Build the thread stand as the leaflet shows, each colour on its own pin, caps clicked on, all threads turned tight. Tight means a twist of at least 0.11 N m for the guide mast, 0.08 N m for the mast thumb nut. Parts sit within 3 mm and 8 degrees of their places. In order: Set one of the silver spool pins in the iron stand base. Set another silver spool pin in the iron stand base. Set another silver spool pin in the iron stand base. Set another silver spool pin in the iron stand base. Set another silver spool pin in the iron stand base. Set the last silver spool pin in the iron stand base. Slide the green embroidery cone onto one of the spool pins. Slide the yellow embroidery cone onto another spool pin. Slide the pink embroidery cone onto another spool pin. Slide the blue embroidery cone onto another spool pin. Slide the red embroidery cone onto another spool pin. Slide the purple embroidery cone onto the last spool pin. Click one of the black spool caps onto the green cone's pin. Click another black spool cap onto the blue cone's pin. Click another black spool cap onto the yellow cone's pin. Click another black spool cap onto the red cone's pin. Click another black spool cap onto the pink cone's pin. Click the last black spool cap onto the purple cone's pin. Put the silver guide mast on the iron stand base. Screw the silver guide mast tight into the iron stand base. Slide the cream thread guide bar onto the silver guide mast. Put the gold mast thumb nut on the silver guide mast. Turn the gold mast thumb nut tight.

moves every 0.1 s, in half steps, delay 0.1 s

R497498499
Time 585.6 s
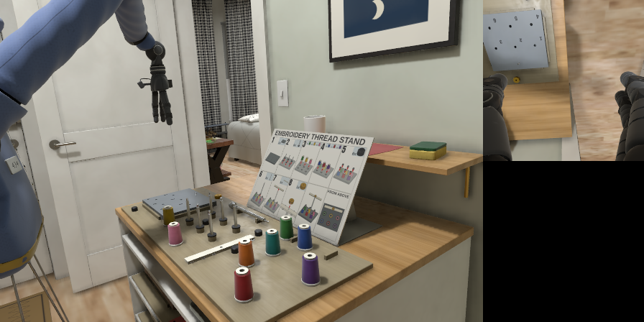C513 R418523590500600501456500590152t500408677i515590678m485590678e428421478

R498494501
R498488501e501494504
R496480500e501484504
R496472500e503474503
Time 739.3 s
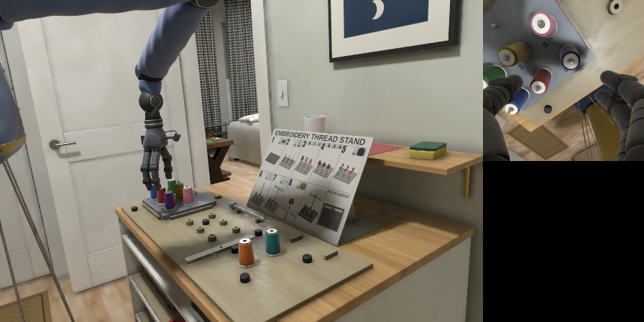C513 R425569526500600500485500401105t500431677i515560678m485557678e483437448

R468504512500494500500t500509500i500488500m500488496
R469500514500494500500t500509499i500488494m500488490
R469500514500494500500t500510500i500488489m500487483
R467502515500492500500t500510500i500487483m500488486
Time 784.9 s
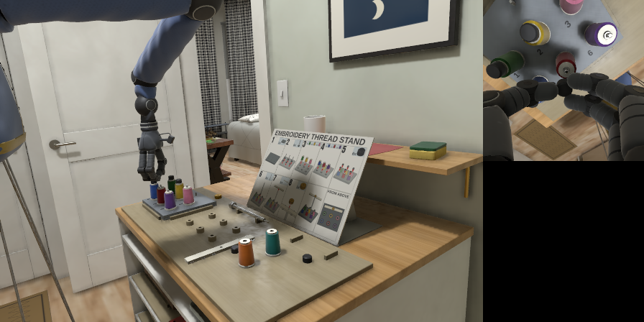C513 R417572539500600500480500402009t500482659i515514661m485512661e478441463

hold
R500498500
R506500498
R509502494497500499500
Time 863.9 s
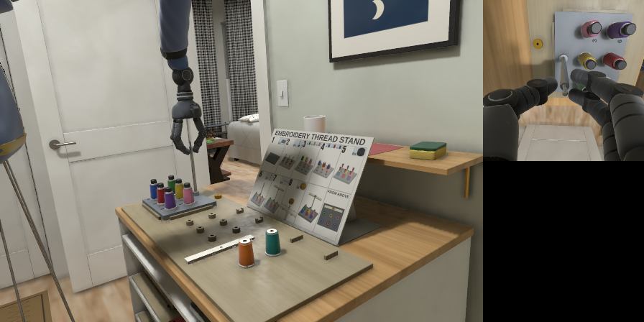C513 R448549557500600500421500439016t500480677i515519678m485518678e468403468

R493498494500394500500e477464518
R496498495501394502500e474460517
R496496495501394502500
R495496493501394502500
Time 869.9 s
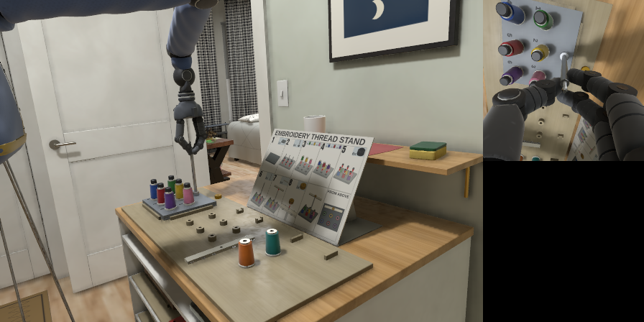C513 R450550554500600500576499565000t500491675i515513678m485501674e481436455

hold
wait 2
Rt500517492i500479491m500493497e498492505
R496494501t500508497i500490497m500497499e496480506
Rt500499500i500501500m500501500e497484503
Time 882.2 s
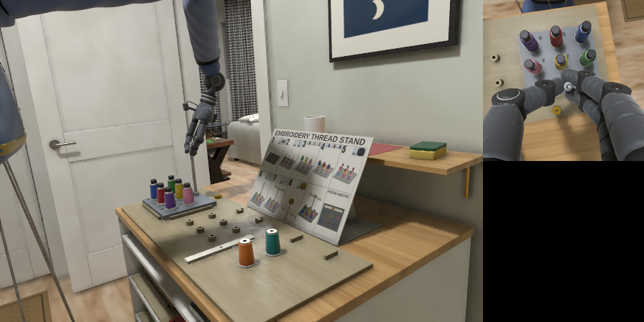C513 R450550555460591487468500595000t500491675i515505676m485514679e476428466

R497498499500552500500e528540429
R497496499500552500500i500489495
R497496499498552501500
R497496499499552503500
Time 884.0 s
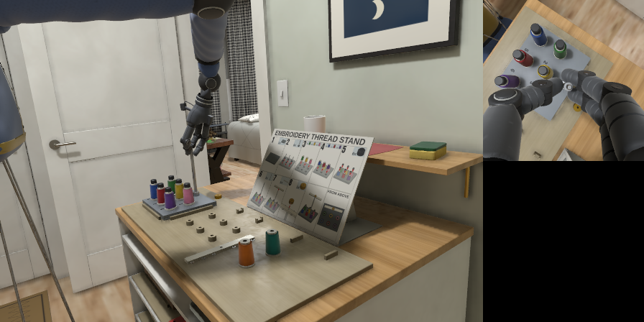C513 R449550554463591519544500590002t500487675i515507677m485518679e487446432

R500496500500494500500t500494502i500516501m500502500
R500498504500468500500t500497501i500512501m500499500
R500500511498438501500i500503501
R499500513498420501500i500498501e472438621
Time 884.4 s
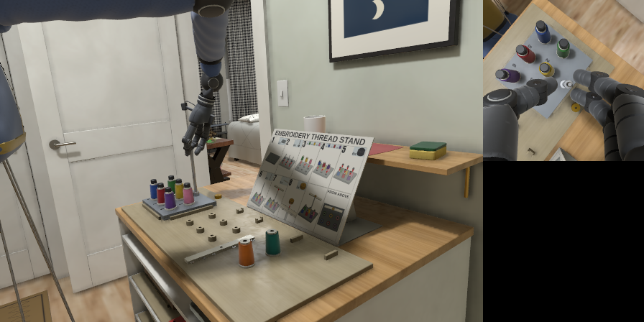C513 R450550554460591514531499595020t500480676i515524678m485521678e486445435

R498498512500416500500t500499500i500496500m500499500e462430627
R498496507500416500500e451428631
R499494503499418498500i500498500
R497496503499418498500
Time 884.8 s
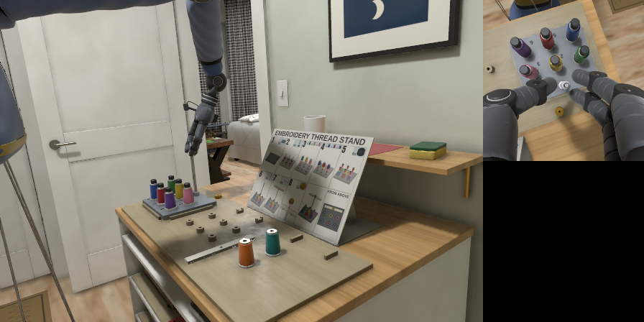C513 R450551556459590489472499596019t500479676i515521678m485520678e479432459

R498496505499418498500
R496498506497416499500
R496496506497422499500e418448614
R497498503499448498500
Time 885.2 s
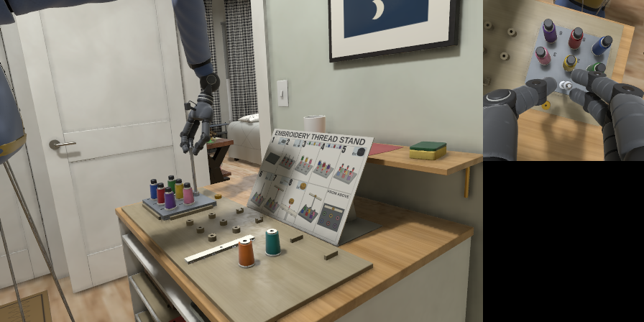C513 R450550556472590468423499564018t500479676i515520678m485520678e466419483

hold
R499500496
R497498499499500498500
hold
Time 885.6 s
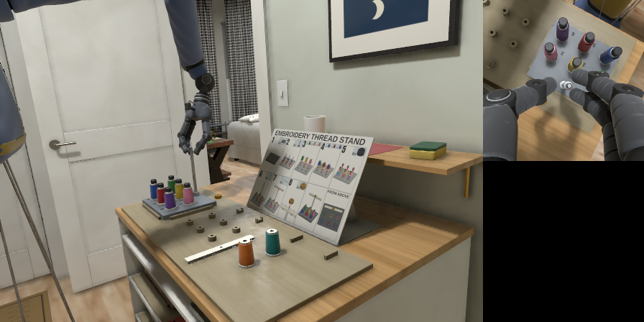C513 R450550556478591464414500552018t500479676i515520678m485520678e459414491

Rt500503500i500496500m500496500
Rt500504500i500495500m500495500
Ri500495500m500495500
R497498499t500504501i500495500m500495500
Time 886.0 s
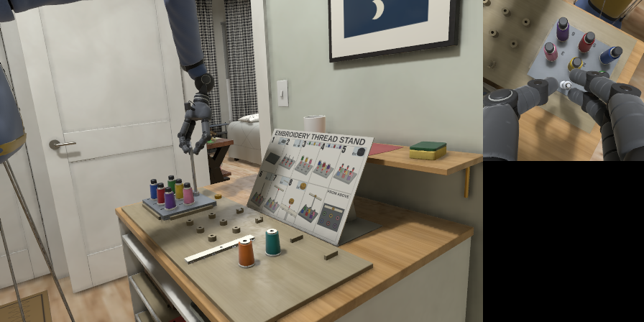C513 R450550556478591464414500552012t500482676i515516678m485516678e459414491

Rt500504501i500495500m500495500
Rt500504500i500495500m500495500
Rt500506500i500494500m500499500
Rt500506500
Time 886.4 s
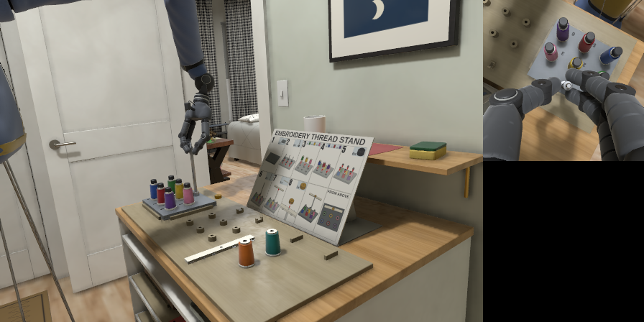C513 R450550556478591464414500552003t500486677i515511678m485513679e459414491

R497498499500504500500t500501499i500499499m500498499
R499498498500520500500t500508495i500493496m500490496
R499498496500540500500t500514492i500488494m500484494
R500498496500550500500t500516492
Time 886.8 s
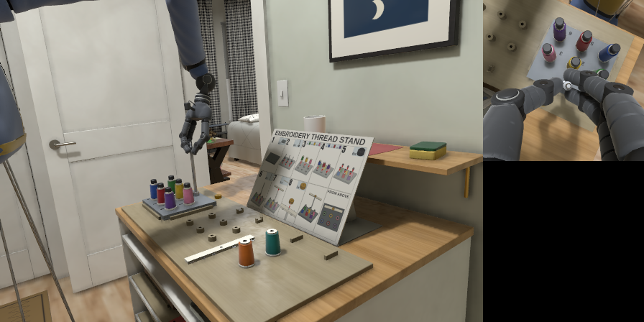C513 R450550556475591466420500560000t500489676i515508678m485513678e461415489

R500498496500552500500t500517492i500488495m500483493
R500498496500552500500t500518490i500488494m500480491e542536438
R499496496500552500500t500520489i500486493m500478489
R497496497498552501500t500519490
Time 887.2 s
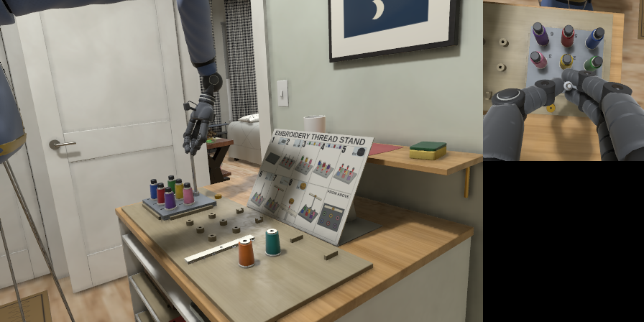C513 R450550555464591478447500585000t500491675i515506677m485513679e470423476

R497496497498552501500m500477489
R497498497500552500500i500488494
R497498497500552500500
R497498497500552500500
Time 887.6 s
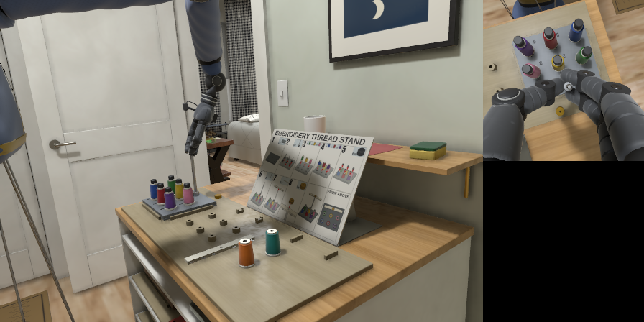C513 R450550555459591492481500598000t500491675i515505677m485514679e479431460

R497498499498552501500e524538430
R496498500498552501500m500475488
R496498500498552501500
R497498497500552500500i500492496
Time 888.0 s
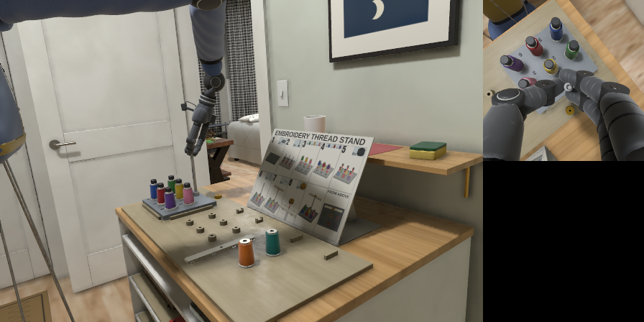C513 R449550554459591507517500598000t500491675i515503676m485514679e484439444

R497498497501550502500
R499496498501534502500i500492496m500474487
hold
hold
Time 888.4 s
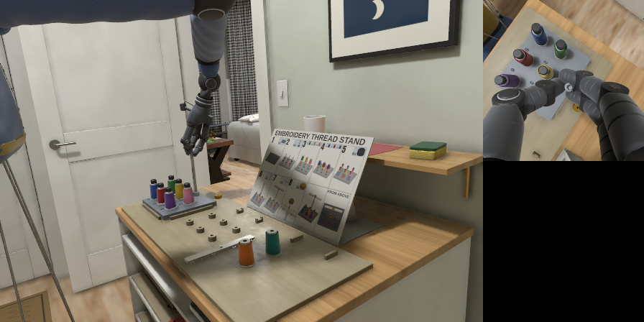C513 R449550554463591519544499590000t500492675i515503676m485514679e487447432

Rm500472487
hold
hold
R498498501500500500500
hold
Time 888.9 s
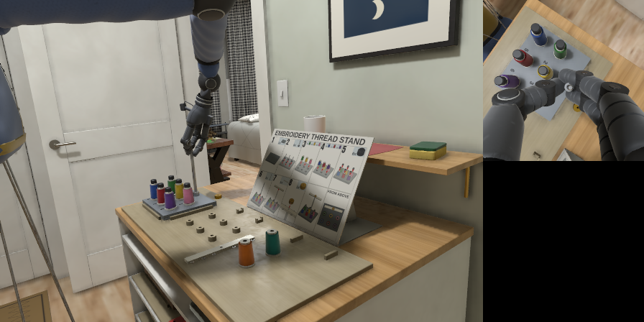C513 R449550554463591519544499590000t500492675i515503676m485514679e487447431

hold
Rt500518491m500472486
Rt500511495i500496498m500482492
Rt500502499i500499500m500497499
Rt500499500i500501500m500501500
Rt500498500i500503500m500503500
Rt500497500i500504500m500503500
Rt500493500i500510500m500506500
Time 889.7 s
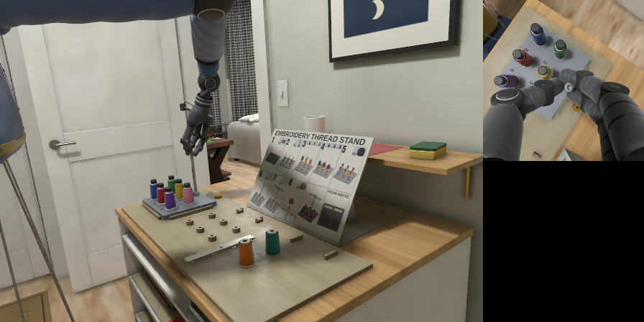C513 R449550554463591519544499590000t500490675i515504677m485516679e487447431

Rt500486501i500517500m500510499
Rt500489501i500520500m500508498
Rt500493501i500517500m500503499
Ri500505501m500499500
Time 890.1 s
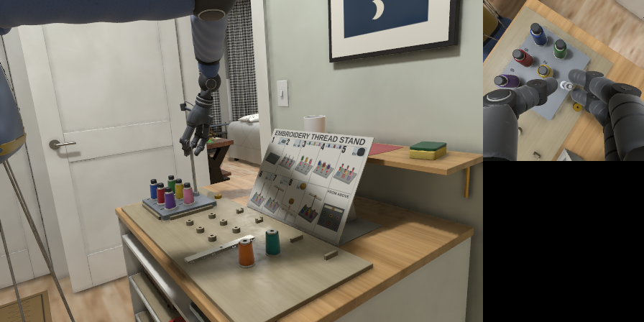C513 R449550554463591519544499590021t500478676i515519677m485524678e487447431

R496492501i500499501
R498476501498500501500i500496501
R501458502
R501444502
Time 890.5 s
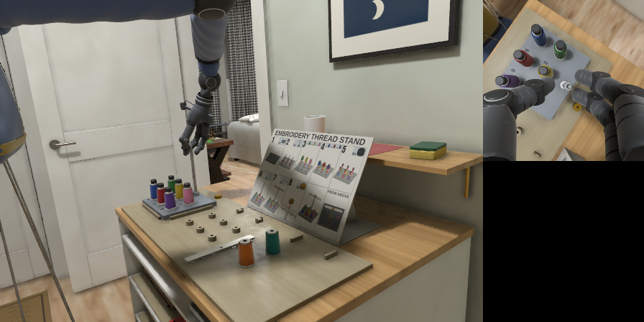C513 R449549554462591519544500590025t500477676i515524678m485523678e487446431

R496440501
R496446501
R496462501e497476503
R496480501
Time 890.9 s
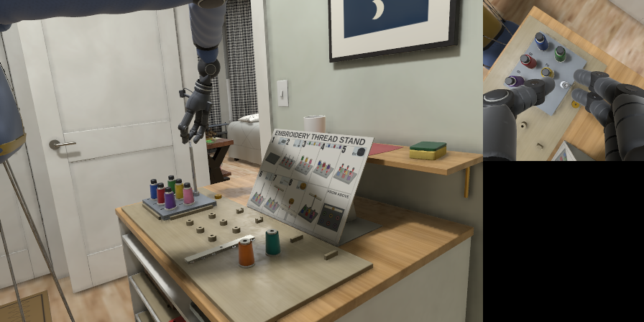C513 R449537554462591519544500590024t500476676i515523678m485523678e487441430

hold
hold
hold
R497498499
hold
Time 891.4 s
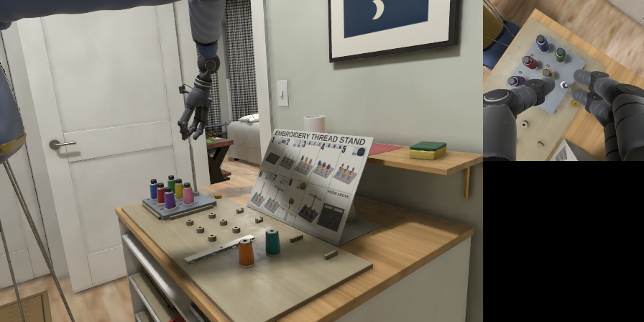C513 R449535554462591519544500590024t500476676i515523678m485523678e487439431

R497498499
R497498499
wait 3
Rt500493503i500506502m500506502
Rt500475507i500525506m500525506
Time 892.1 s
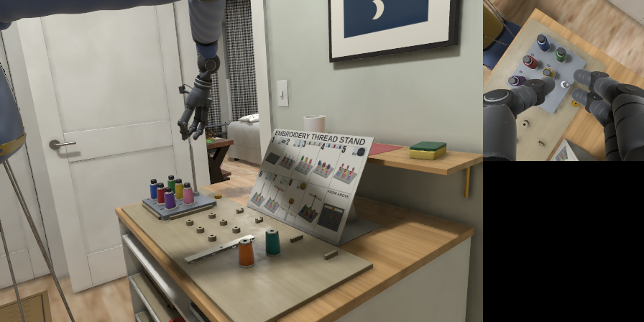C513 R449535554462591519544500590024t500476676i515523678m485523678e487439430

Rt500448505i500550504m500550504
Rt500445500i500555500m500554500
Rt500458495i500541495m500541495
Rt500476494i500525494m500525494
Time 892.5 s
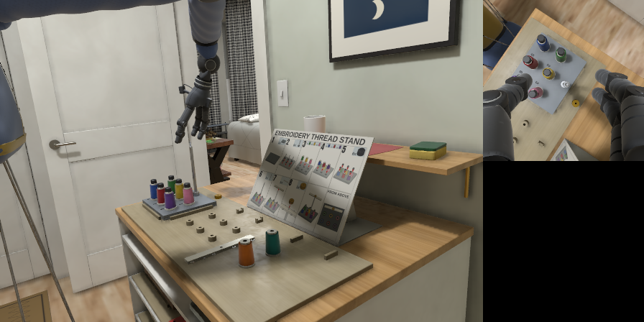C513 R449535554462591519544500590111t500432683i515565684m485565684e487439430

Rt500489496
hold
R497498499t500501499i500499499m500500499
R502498482505490496500t500510499i500489499m500490499
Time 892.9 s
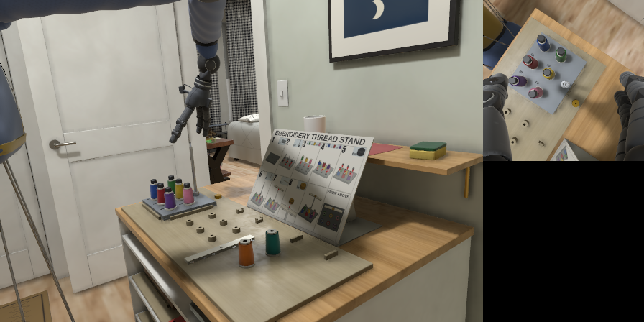C513 R449535554462591519544500590152t500409677i515589678m485589679e487439430

R508498460510476492500t500511500i500489500m500489500
R513498439515462488500t500511499i500489499m500489499
R513498428518454484500t500508500i500488500m500489500e502472435
R514500426519450484500t500507500i500488500m500489500
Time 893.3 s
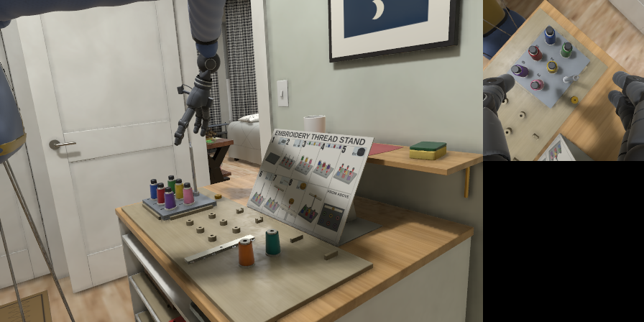C513 R451535546464591519529492595136t500420677i515578678m485578678e487437423

R514500428517448483500t500506500i500488500m500488500
R514502432515448483500t500506500i500488500m500489500
R514502437515448483500t500507500i500488500m500489500
R512502437515446483500t500507500i500488500m500489500e496478441
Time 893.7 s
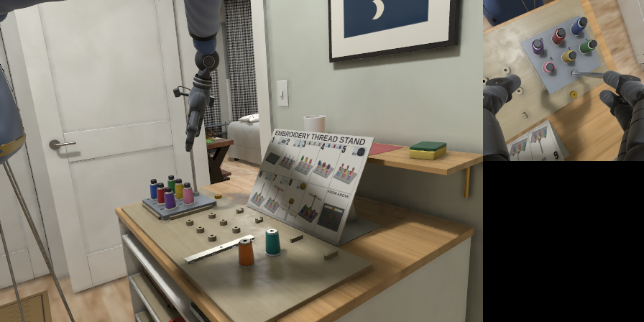C513 R455536531469593518491478597113t500428677i515563678m485565678e487431409

R512504437515446483500t500508500i500488500m500488500e494478446
R513504439513446484500t500509500i500488497m500488500e494482451
R511506440511448485500t500509500i500488492m500488495e492486454
R512504444511448485500t500510499i500488486m500488489e492484452
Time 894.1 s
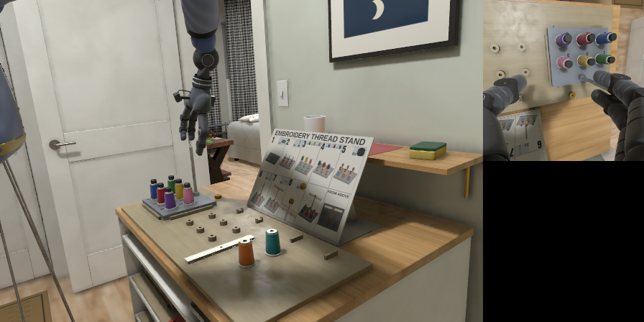C513 R458537518473595518452471583090t500437677i515549677m485551678e486427398

R510504444511446485500t500509500i500488485m500487483e491484454
R510506444511444485500t500510499i500489490m500489487e491486454
R510510444510444483500t500512492i500490495m500490492
R511508446509446484500t500512487i500498498m500496497
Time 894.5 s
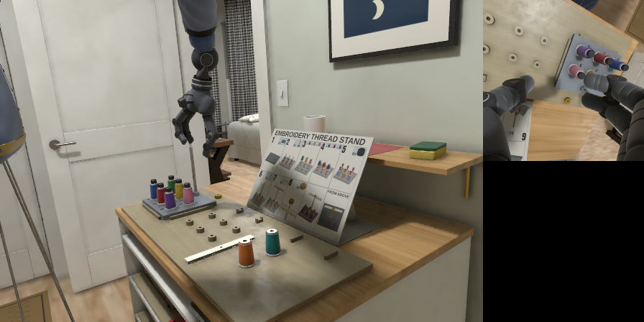C513 R461539506477596516422472555063t500449677i515533662m485535663e484423388

R509510447507446486500t500512483i500496499m500497499
R511510446507446486500t500511489m500496500e488490459
R509512447507444486500t500509494
R508512450507444486500t500507498m500497500
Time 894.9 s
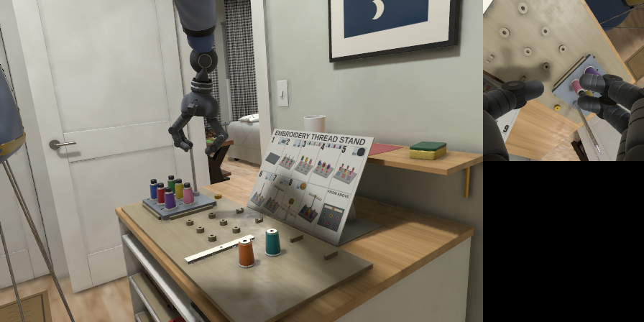C513 R464542494481597515404479518041t500465660i515528660m485529660e482421379

R508516450506444487500t500497503i500498500m500498499
R510516449506444487500t500493502i500500501m500500499
R511516451506444487500t500502500e488496470
R511518451504444488500i500501500
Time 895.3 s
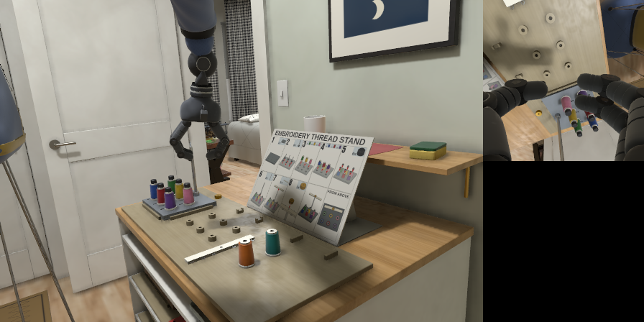C513 R467545483485598513403488477037t500466661i515526660m485526660e479421371

R509520451504444488500m500500501
R509526451502444488500t500503499
R509526451502444488500e491506471
R508528454502444488500
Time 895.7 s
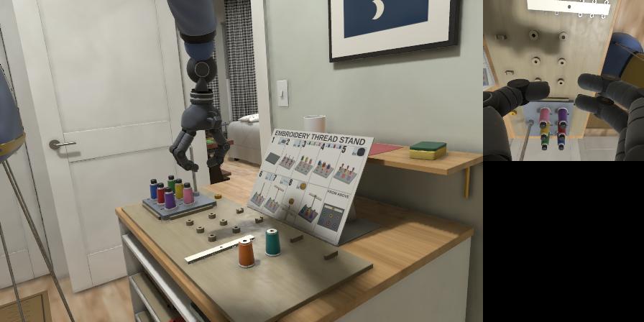C513 R470550472489599510420497440033t500471659i515527660m485527660e477421365

R508530456503444490500e491534461
R508534456501444491500e492546464
R508538454501444491500
R507540458500444489500e493546471
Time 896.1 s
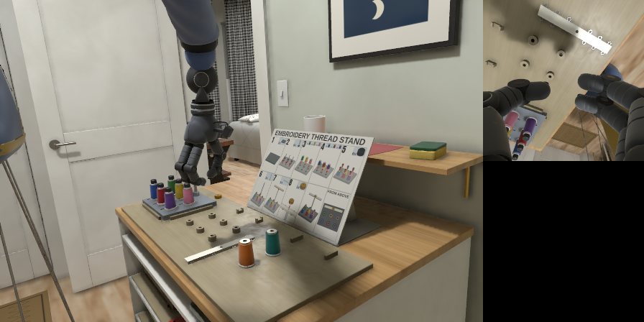C513 R472557462492599508450503413032t500472659i515527660m485527660e475426358

R504544462499442492500e495548470
R504550466499442492500
R506554467499444492500
R505560470497444493500
